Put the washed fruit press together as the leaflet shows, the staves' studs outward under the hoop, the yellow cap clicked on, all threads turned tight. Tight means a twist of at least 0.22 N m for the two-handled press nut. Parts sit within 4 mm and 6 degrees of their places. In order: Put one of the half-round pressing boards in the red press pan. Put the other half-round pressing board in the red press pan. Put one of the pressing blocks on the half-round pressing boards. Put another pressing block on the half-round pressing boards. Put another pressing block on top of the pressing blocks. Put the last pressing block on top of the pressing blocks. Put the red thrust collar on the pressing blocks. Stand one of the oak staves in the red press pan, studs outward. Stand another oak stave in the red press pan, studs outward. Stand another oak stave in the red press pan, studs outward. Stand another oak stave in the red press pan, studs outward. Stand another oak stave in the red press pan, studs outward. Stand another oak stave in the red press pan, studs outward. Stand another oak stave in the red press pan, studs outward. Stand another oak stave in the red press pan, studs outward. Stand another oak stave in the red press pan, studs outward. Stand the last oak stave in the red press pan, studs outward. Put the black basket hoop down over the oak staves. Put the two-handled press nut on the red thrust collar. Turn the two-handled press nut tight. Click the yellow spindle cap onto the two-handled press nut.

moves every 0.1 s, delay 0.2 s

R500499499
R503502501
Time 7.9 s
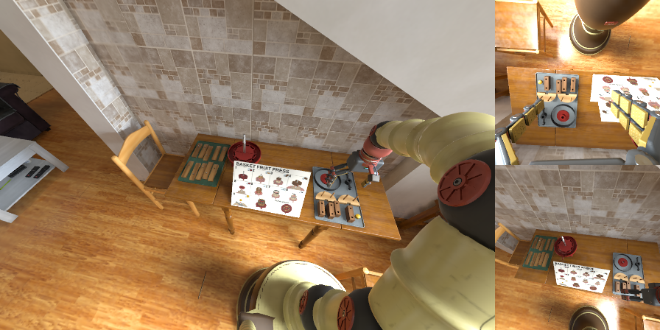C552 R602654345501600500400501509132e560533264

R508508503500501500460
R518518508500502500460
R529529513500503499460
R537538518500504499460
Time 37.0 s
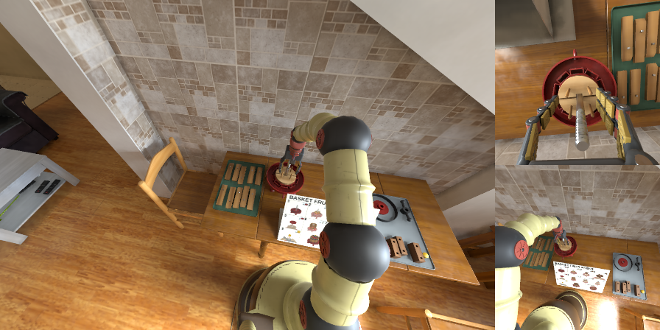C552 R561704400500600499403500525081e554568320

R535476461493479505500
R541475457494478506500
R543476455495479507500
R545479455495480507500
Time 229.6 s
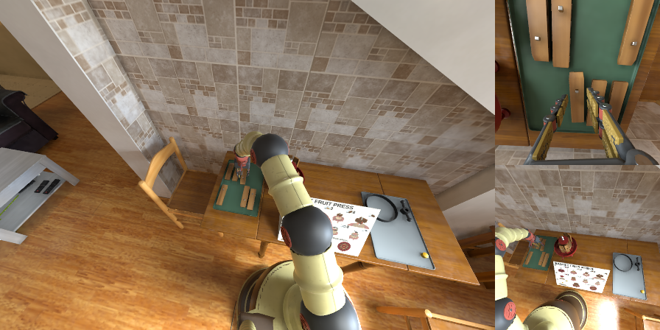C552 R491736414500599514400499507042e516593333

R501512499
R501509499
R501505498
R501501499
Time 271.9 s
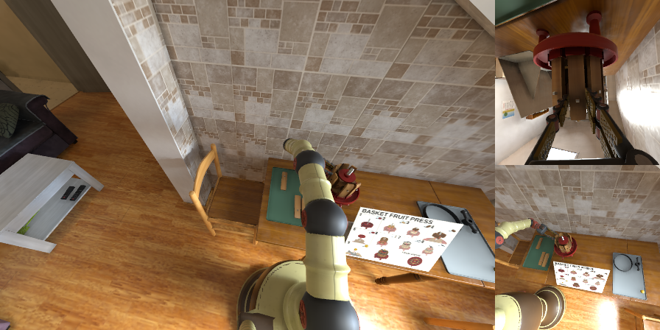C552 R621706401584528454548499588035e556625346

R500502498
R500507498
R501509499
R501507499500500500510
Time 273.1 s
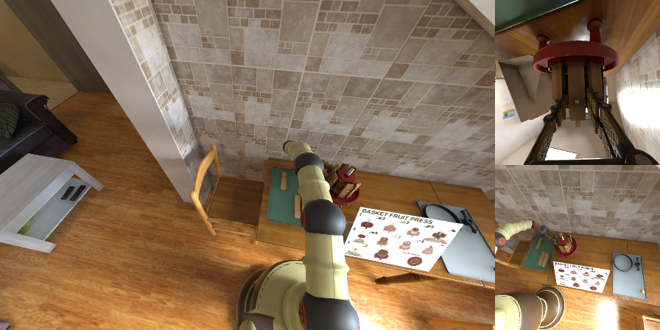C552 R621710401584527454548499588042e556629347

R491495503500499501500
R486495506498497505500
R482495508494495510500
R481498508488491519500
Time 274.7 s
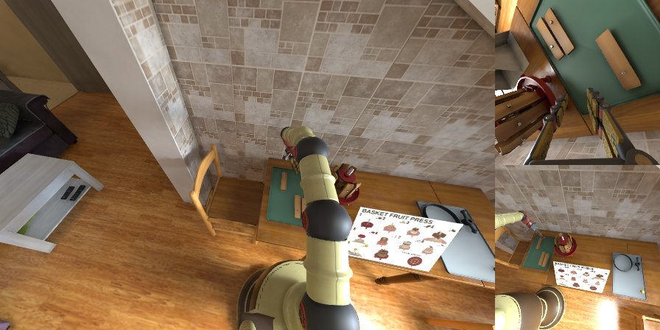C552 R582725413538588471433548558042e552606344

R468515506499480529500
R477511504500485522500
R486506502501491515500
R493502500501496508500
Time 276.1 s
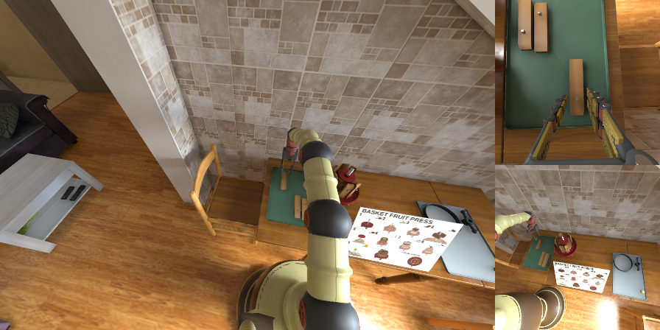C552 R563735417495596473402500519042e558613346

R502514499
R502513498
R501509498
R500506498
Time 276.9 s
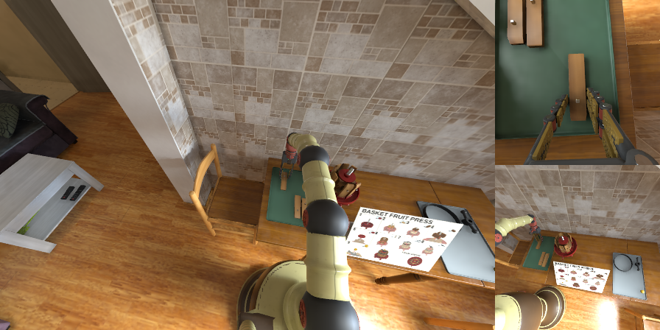C552 R563744417494596473402500520042e558620347

hold
hold
hold
hold
hold
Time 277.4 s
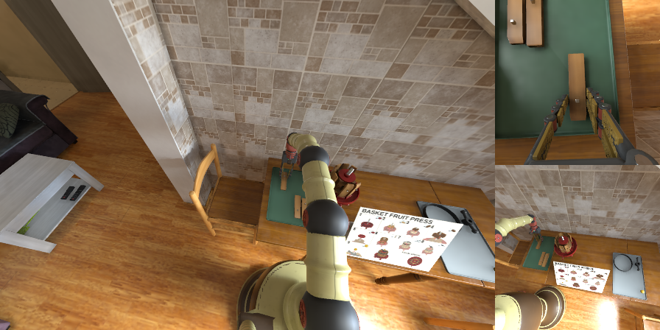C552 R563744417494596473402500520037e559620347

hold
hold
R501499498500501500490
hold
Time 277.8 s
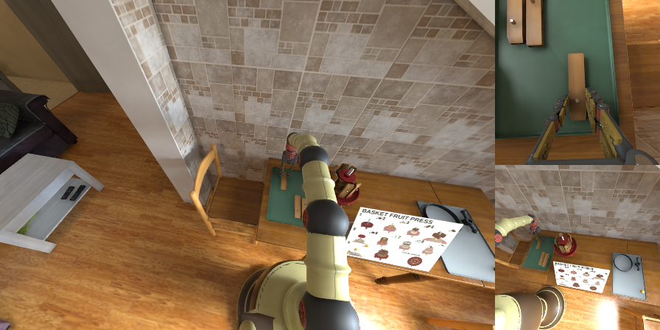C552 R563744417494596473402500520035e559620347

hold
hold
hold
hold
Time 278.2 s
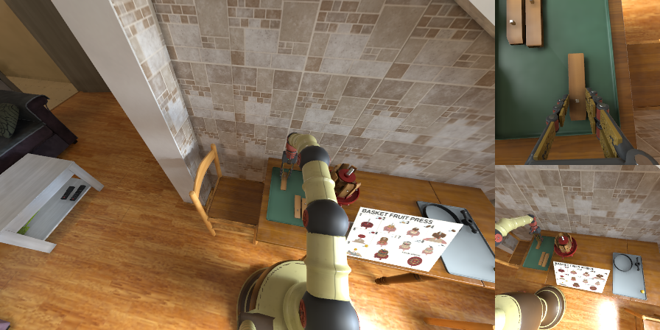C552 R563744417494596473402500521035e559620347

hold
R501493498
R501485498
R501471499
R500460499
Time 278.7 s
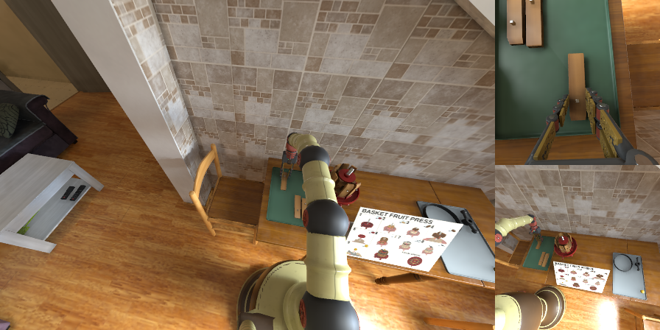C552 R563743417494596473402500521035e559619347

R500450499
R500447498
R501446499
R501447499
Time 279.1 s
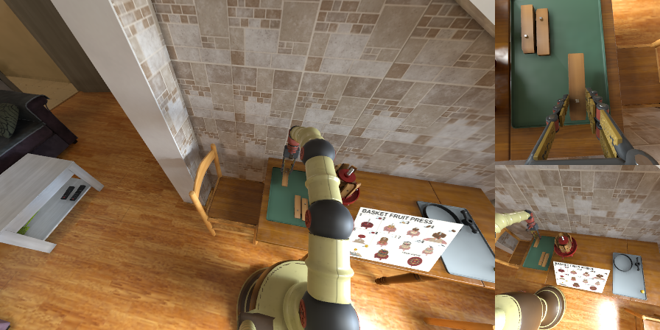C552 R563728417494596473402500521035e558607344

R501446499
R501446499
R501446500
R501447499
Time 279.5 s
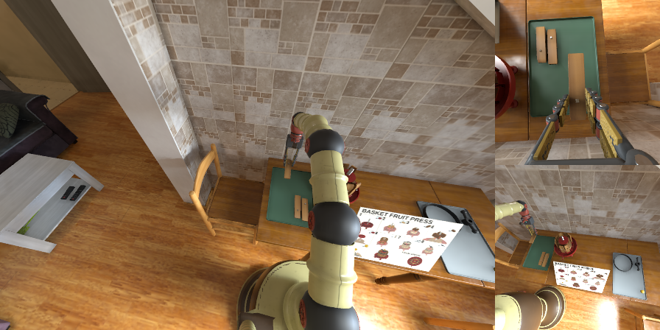C552 R563705417494596473402500521035e558593339

R501449499
R501453499
R501465499
R501478499
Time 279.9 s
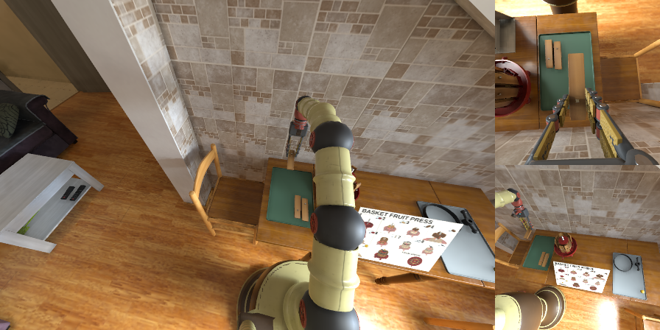C552 R563683417494596473402500521035e558583335

R501490499
hold
hold
hold
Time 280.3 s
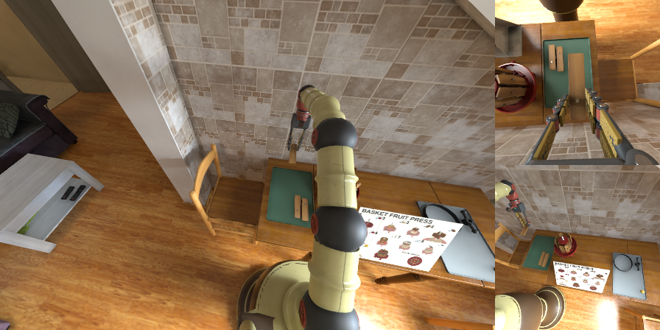C552 R564672417494596473402500521035e557580334

hold
B500496500
R500498498 B499489500
B498481500
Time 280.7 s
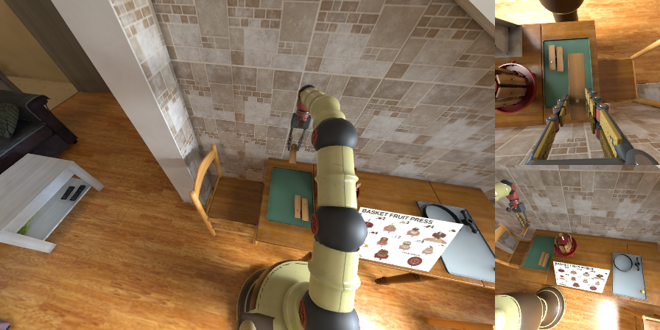C552 R564673417494596473402500521035e557580333

B497474500
B497466500
B497459500
B496453500
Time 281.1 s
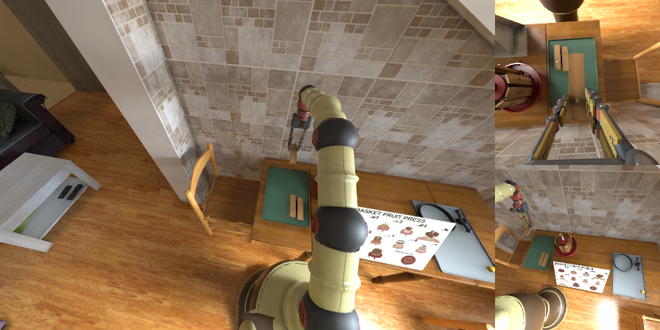C552 R564673417494596473402500521035e557579333

B495447500
B494442500
B494438500
B494434500
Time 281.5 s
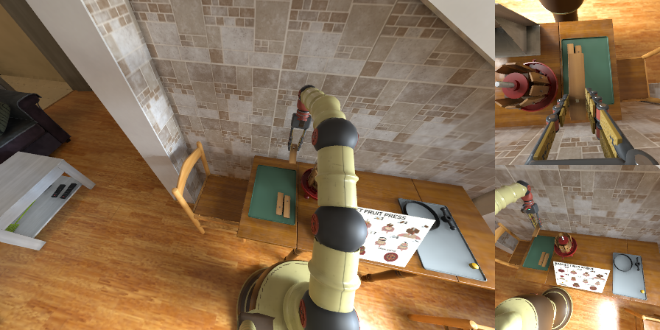C552 R564673417494596473402500521035e555580334

B494432500
B494430500
B493429500
R501498498 B493429500
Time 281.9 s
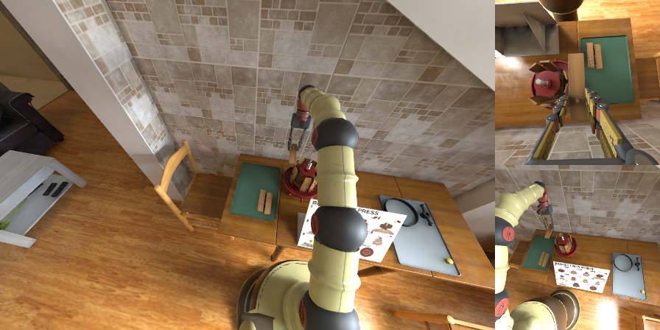C552 R564673417494596473402500521035e554580334

B494430500
B494431500
B494434500
B494438500
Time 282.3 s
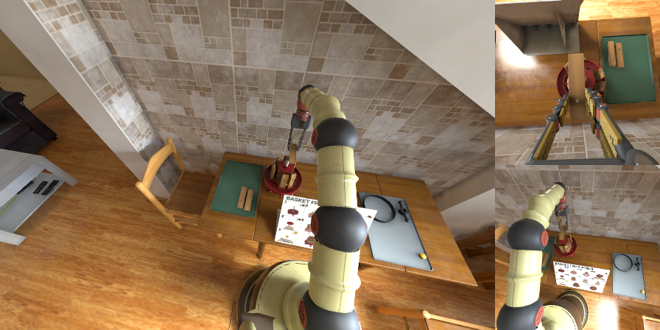C552 R563673417494596473402500521035e553580334

B494442500
B495447500
B496454500
B496460500
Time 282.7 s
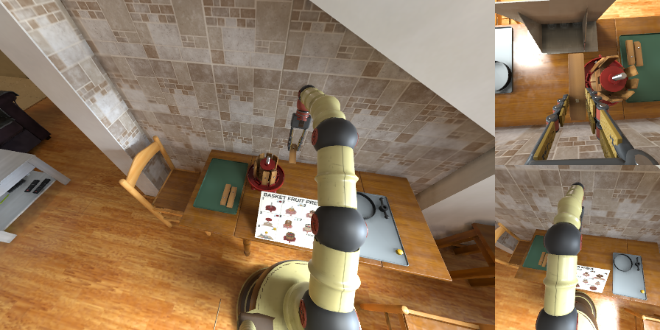C552 R563673417494596473402500521035e554580334

B497466500
B498474500
B498482500
B499489500
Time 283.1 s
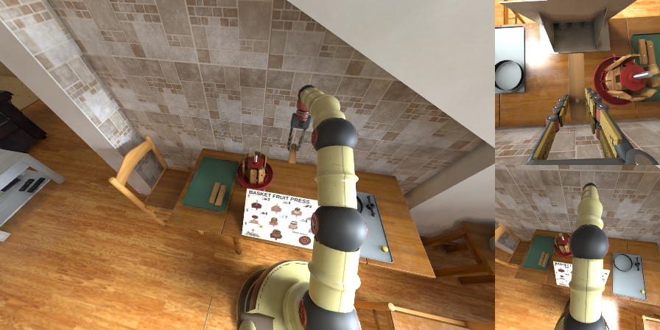C552 R563673417494596473402499521035e555580334

hold
hold
hold
hold
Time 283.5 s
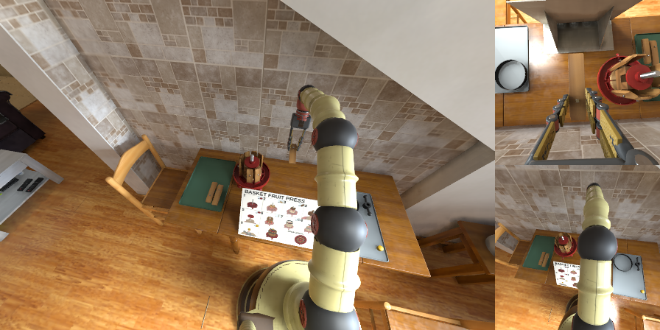C552 R563673417494596473402500521035e557580334

hold
R499501498502497504500
R496505498504492510500
R492509498507485518500
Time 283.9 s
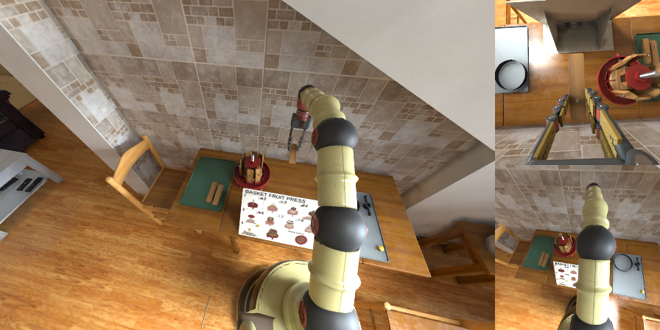C552 R563673417493596473402499521035e557580333

R489513499510480525500
R486517499513477528500
R486517500516477529500
R484517500519477529500
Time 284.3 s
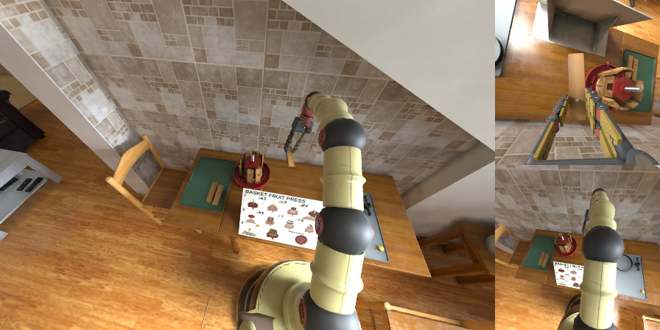C552 R559678417472594480405470494035e562579332

R484518500521477529500
R483519500522477527500
R482519501524478526500
R482519501526478526500
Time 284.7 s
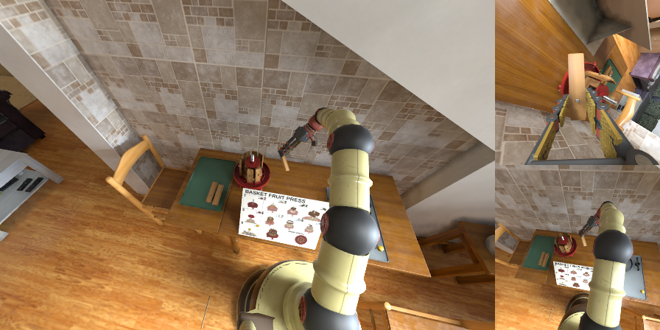C552 R552687418440579488433443452035e569584333

R483518500527479526500
R484517500529481525500
R485514499531482524500
R488511498531484523500
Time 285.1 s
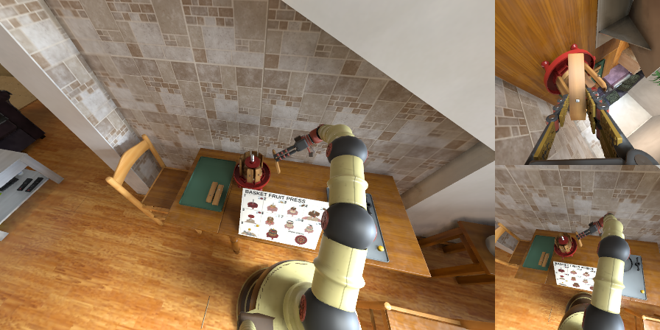C552 R544696418418556491477452416035e575599337

R491507499529486521500
R494504498522490515500
R496501498514494510500
R498499498507498505500
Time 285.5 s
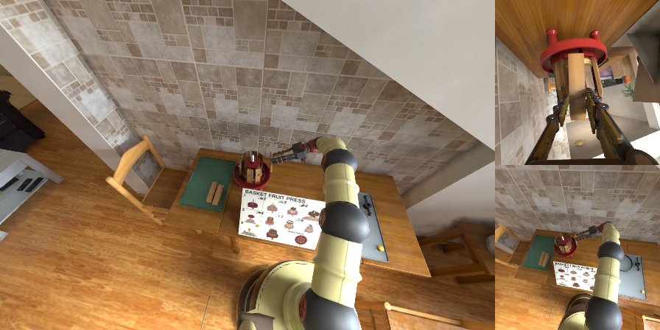C552 R539701418406533489508490401035e578617341

hold
hold
R500498499
hold
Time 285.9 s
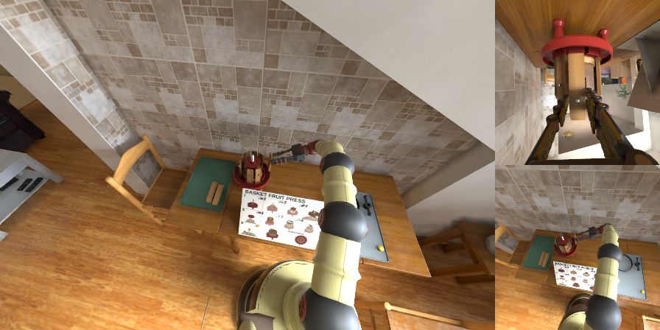C552 R539701418405527489512500401035e579623342

hold
hold
R496498498
R491499497
R484500496
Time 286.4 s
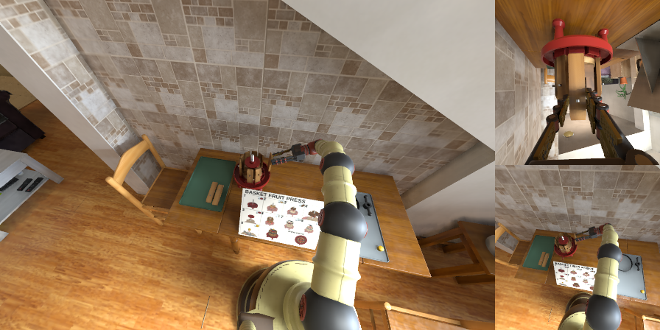C552 R539701418405528488512500401035e579623342

R480500495
R483500496
R489499497
hold
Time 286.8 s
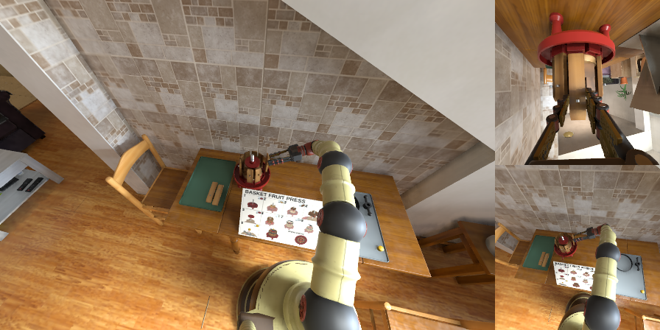C552 R533702417405528488512500401035e576621342

R499498498
hold
hold
hold
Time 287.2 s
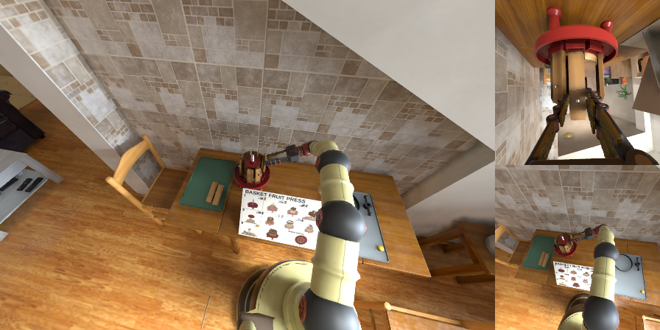C552 R530702417405528489512500401035e575620342

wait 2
R500499499
R500500499
R500501499
R500501498
R500501498
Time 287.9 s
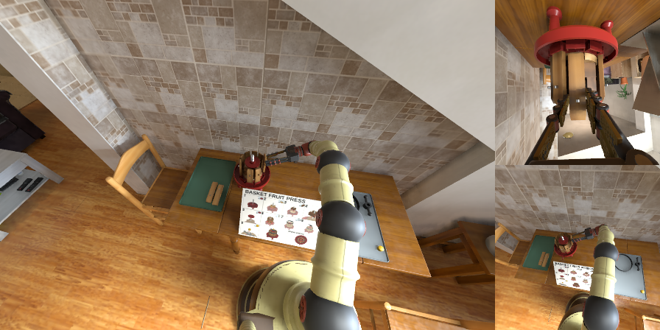C552 R530702417405528488512500401035e575620342

R500501499
R500503499
R500504499
R500503498
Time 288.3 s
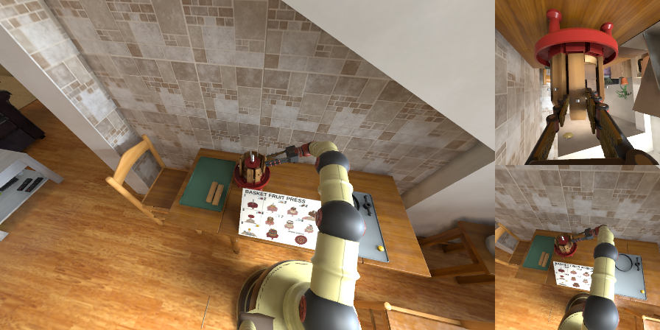C552 R530704417405528488512500401035e575622342

R500501498
R500500498
R500499499
hold
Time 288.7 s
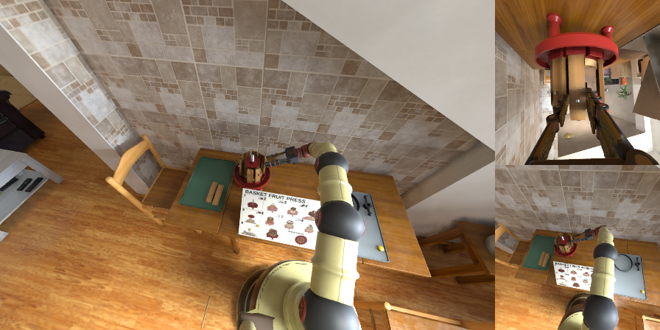C552 R530706417405528488512500401035e575623342

hold
R500502498
R500506498
R500508499
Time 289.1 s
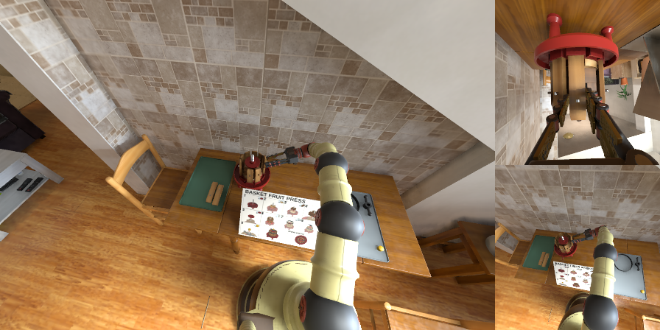C552 R530706417405528488512500401035e575623343

R500507499500500500510
R500504498500500500507
hold
hold
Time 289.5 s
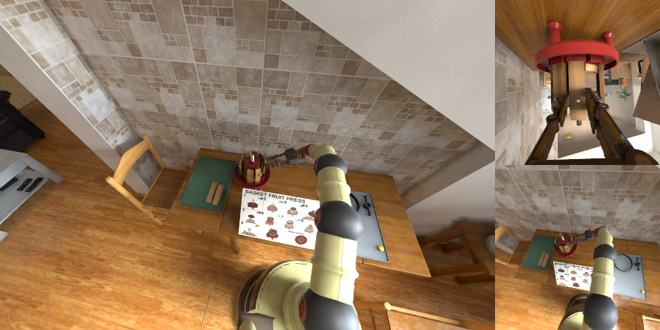C552 R530710417405528488512500401035e575627343

hold
hold
hold
hold
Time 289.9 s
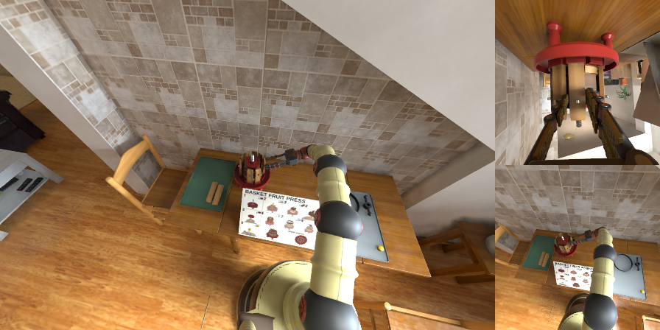C552 R530710417405527488512500401042e575627343

R500498499
hold
hold
hold
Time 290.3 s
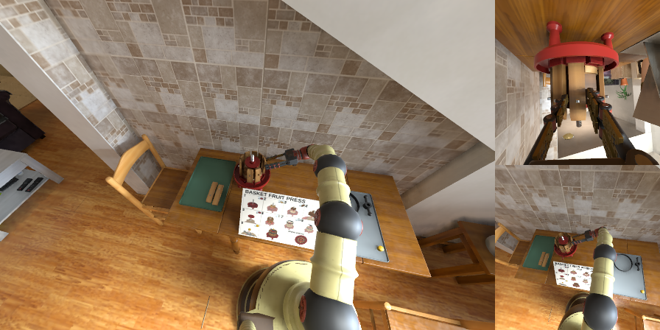C552 R530710417405528488512500401042e575627343

hold
hold
R505497499
R510495499500501500500
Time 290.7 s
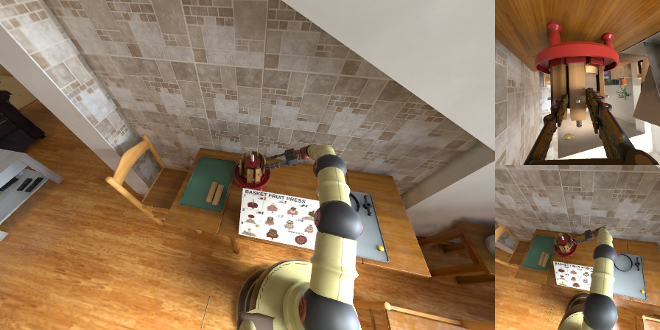C552 R530710417405528488512500401042e575627343

R515493498498502499500
R518493494495503497500
R514495486490506493500
R507497478484510489500
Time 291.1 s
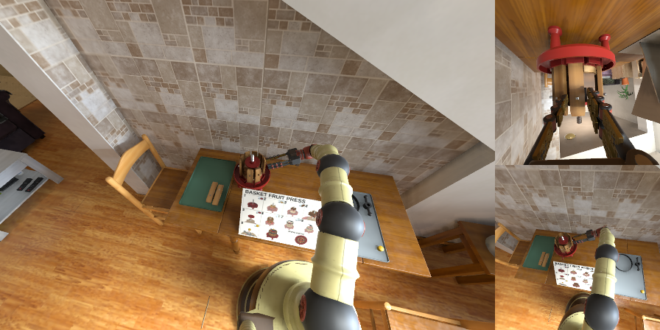C552 R535709416405529490510497401042e577626342

R500497470478513485500
R495497465473514482500
R487496462470514481500
R479495461468514480500
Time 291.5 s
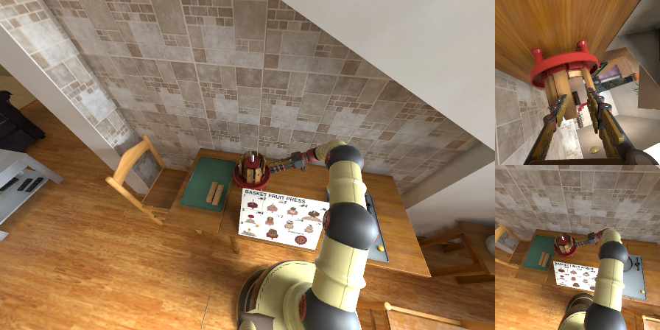C552 R537708406410543496490471405042e578609337

R470496462469513478500
R463495465470512477500
R456496469472510477500
R451497473475509476500
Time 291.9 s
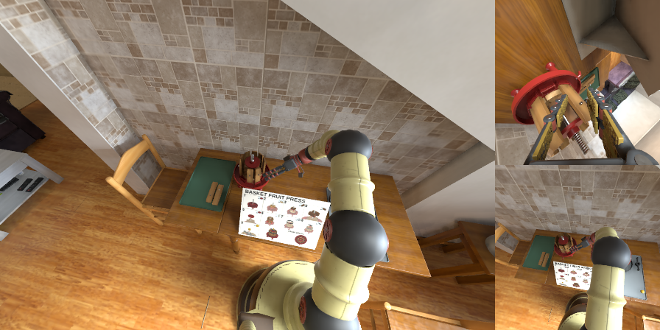C552 R527707391425565490457441432042e567586329

R447499477479508475500
R445502480482508474500
R444505485487508474500
R445508490491508474500
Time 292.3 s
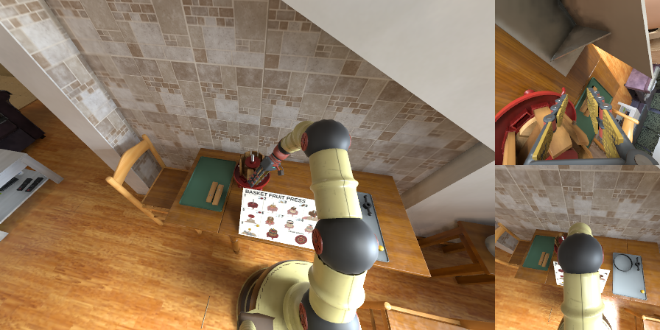C552 R506707380450582473427443462042e547574325

R445511494496509474500
R445514497501511475500
R446518500506512478500
R448521503510513481500
